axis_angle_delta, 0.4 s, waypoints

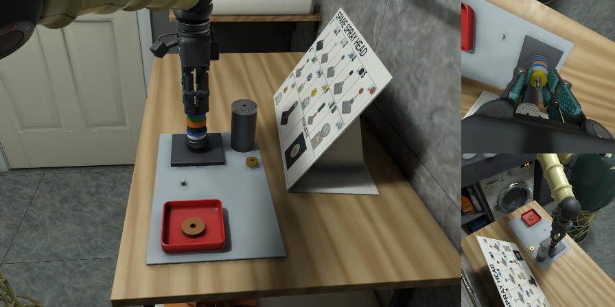R 643 243 141, 0 0 -100, -10 100 0, 29. Camera 644 -502 540, 8 80 -59, 100 -9 2

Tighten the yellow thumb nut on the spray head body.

position: 0.0 0.0 0.0; rotation: 0.01 0.01 -1.00 53.0; gripper: 2.0
